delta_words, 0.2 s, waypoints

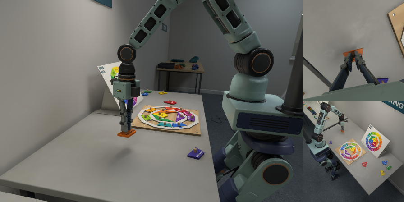R -86 324 707, 0 100 -2, 49 2 87, 11. Base. Camera 427, 1 29 96, 100 -4 0

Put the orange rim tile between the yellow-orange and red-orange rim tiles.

R right 19 down 1 away 59 cw 5 tipright 1 close 11 B500500500
